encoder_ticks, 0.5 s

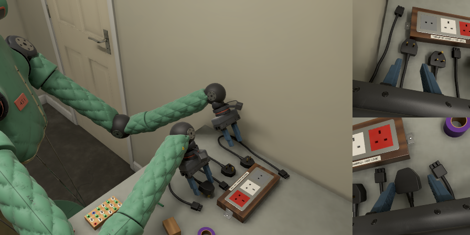R joints 53 47 -57 111 37 -109 -82, 785 -322 843, 31 -39 -86, -79 -62 0, 68. L joints 46 -10 -18 78 27 -91 -29, 952 -147 885, 33 -52 -79, -85 -53 0, 40. Torso joints 604. Camera 594 -1009 1656, 11 80 -58, 99 -14 -1
2653,2579,1405,3310,2473,808,1114,68,2568,1930,1847,2935,2358,1016,1724,40,604

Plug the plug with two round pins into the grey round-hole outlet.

2698,2588,1393,3321,2511,788,1120,68,2558,1928,1842,2895,2349,1063,1713,27,604
